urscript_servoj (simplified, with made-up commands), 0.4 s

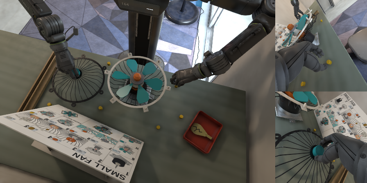R joints 111 64 -121 122 73 -41 30, 479 -193 97, 0 0 -100, 81 58 0, 28, tips 12 18 104, 20 59 105, 6 60 105, -8 34 48, -18 34 43. L joints 110 84 -127 122 113 -49 -54, 378 265 51, 0 0 -100, -22 97 0, 28, tips 12 -19 104, 20 -60 105, 5 -60 105, -8 -34 55, -18 -33 50. Torso joints 646. Base. Camera 793 144 732, -42 -7 -90, -25 97 4
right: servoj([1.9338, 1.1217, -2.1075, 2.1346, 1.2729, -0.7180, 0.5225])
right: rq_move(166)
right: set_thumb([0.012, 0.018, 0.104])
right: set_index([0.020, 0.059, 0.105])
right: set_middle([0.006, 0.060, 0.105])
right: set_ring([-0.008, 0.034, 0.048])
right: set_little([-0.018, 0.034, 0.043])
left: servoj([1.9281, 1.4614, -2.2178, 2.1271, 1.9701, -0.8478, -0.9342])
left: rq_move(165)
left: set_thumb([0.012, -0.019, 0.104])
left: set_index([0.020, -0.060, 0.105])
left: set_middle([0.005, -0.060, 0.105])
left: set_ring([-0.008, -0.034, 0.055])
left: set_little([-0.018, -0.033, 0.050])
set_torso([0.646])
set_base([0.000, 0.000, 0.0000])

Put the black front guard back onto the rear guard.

right: servoj([2.1368, 1.1290, -2.0275, 2.1209, 1.5631, -0.8921, 0.3977])
right: rq_move(212)
right: set_thumb([0.018, 0.054, 0.088])
right: set_index([0.017, 0.039, 0.098])
right: set_middle([0.005, 0.040, 0.097])
right: set_ring([-0.009, 0.035, 0.047])
right: set_little([-0.017, 0.034, 0.044])
left: rq_move(166)
left: set_thumb([0.012, -0.019, 0.105])
left: set_index([0.020, -0.059, 0.106])
set_base([0.000, 0.000, 0.0001])
